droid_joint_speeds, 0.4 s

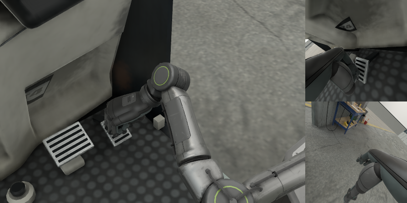R joints 121 7 36 13 -115 26, 708 33 987, 0 0 -100, 100 0 0, 114, tips 18 -13 147, 25 124 148, 5 125 149, -15 125 145, -33 123 122. L joints 19 87 109 -129 96 -108, 544 685 600, 7 9 -99, -57 -82 -11, 0, tips 25 -53 96, 20 -57 148, 7 -52 89, -12 -48 79, -26 -46 71. Torso joints 188. Camera -16 1018 1356, 55 -45 -70, -63 -78 0

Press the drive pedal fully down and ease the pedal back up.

[0.00, 0.00, 0.01, 0.00, -0.01, 0.00, 0.00, 0.000, 0.000, 0.000, 0.000, 0.000, 0.000, 0.000, 0.000, 0.000, 0.000, 0.000, 0.000, 0.000, 0.000, 0.000, 0.10, -0.03, -0.03, -0.01, 0.08, -0.06, 1.00, 0.000, 0.000, 0.000, 0.000, 0.000, 0.000, 0.000, 0.000, 0.000, 0.000, 0.000, 0.000, 0.000, 0.000, 0.000, 0.000]
